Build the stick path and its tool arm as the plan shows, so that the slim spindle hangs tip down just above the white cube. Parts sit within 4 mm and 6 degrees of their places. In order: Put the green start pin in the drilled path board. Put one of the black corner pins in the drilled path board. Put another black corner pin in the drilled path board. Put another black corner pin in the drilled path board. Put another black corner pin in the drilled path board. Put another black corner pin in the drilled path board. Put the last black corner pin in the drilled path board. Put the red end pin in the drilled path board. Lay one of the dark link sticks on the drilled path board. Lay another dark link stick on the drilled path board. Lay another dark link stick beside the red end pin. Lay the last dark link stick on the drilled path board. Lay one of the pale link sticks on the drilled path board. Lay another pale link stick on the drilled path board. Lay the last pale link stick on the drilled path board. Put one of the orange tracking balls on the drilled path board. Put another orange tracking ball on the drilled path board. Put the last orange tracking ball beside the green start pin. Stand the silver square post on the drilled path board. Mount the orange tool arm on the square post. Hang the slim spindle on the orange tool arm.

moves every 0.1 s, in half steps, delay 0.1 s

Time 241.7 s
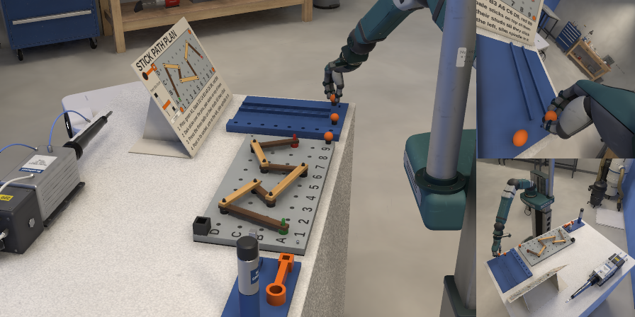C530 R565701695500600500464499593017t515529624i524561625m506561625e606597603

R403482446499482499500
R401492445500482500500t503525491
R400498443500482500500t503523492
R400498443500482500500t503525491i498487495m499489495
R399500442500482500500t502523492i498488495m499490495
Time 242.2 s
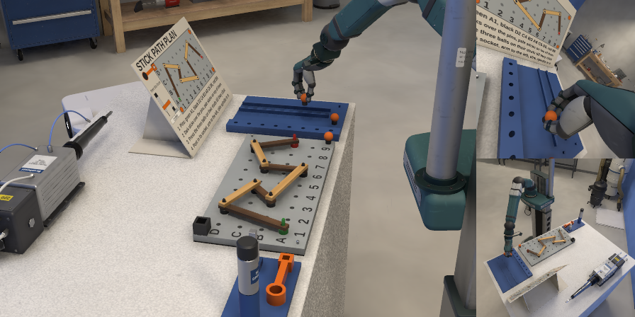C530 R542696682500600500449500586016t515529624i524561625m506561625e596593596

R400500443500482500500t503524491i497487495m499489495
R400500443500482500500t503523493i497488496m500490496
R401504445499484501500
R412514448499486501500
R429524459501488501500
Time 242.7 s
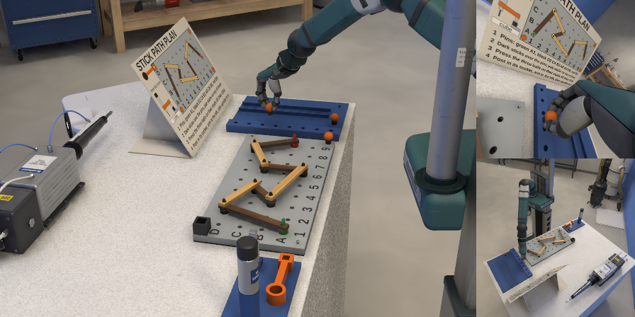C530 R516696668500600500436500577016t515529624i524561625m506561625e585597591

R454532474501492501500
R477532487
R493526493
R498518496500500500500
R499510499
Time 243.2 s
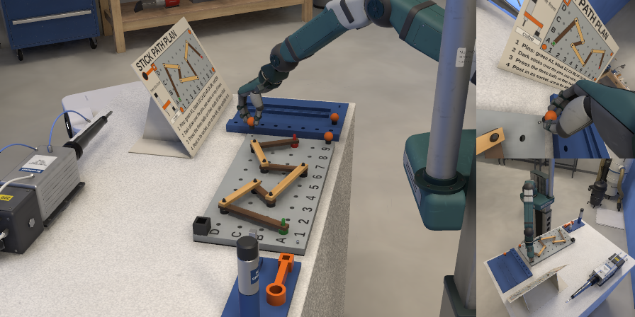C530 R505704662500600500431500573017t515529624i524561625m506561625e579603589

R500506500
hold
hold
hold
R501502501
R501504501
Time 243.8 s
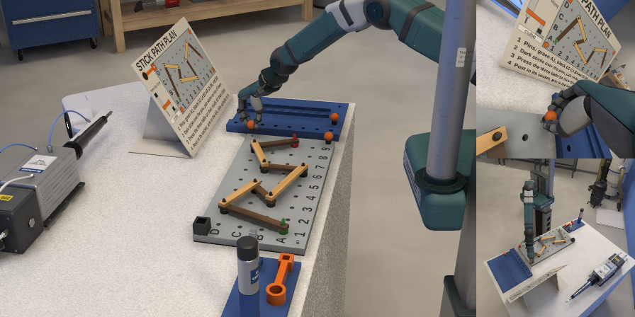C530 R505705661500600500431500573017t515529624i524561625m506561625e579605590

R501508501
R500510500
R500514500
R500514500
hold
